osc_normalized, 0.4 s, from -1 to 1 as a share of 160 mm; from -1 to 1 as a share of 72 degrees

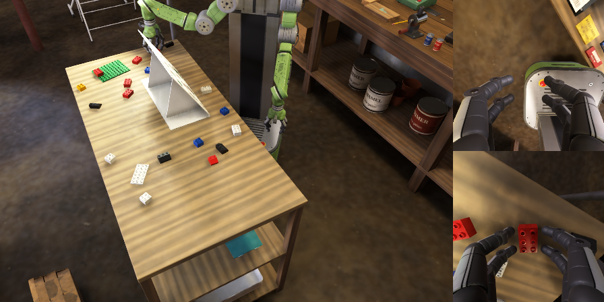R 114 -514 820, 0 0 -100, -94 33 0, 43, tips 18 -30 146, 18 29 147, -18 30 147, -18 -29 147. L 249 206 504, 0 0 -100, 0 -100 0, 49, tips 18 33 146, 18 -33 146, -18 -33 146, -18 33 146. Base. Camera 1704 337 1865, -66 -19 -73, -26 97 -2

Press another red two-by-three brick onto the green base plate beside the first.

[0.000, 0.000, 0.000, 0.000, 0.000, 0.000, 0.80, 0.000, 0.043, 0.001, 0.000, -0.055, -0.005, 0.000, -0.048, -0.005, 0.000, 0.045, -0.006, 0.000, 0.000, 0.000, 0.000, 0.000, 0.000, 0.21, 0.000, 0.000, 0.000, 0.000, 0.000, 0.000, 0.000, 0.000, 0.000, 0.000, 0.000, 0.000, 0.000, 0.000, 0.000]
